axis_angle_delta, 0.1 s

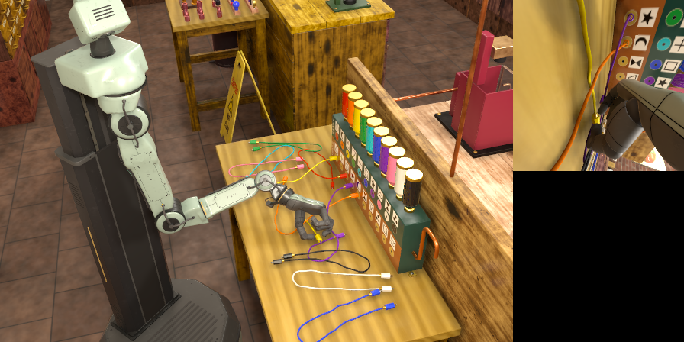R 533 308 14, 68 -48 -56, 58 82 0, 13, tips 23 34 129, 23 79 131, 8 52 90, -14 48 79. Base. Camera 1251 -811 1331, -52 60 -61, 78 62 -6

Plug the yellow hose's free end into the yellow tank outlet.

position: 0.0 0.0 -0.8; rotation: 0.46 0.40 0.79 0.1; gripper: 0.6; thumb: -0.1 0.5 0.0; index: 0.0 -0.5 0.0; middle: 0.0 0.0 0.0; ring: 0.0 0.0 -0.1
base: 0.0 0.0 0.0
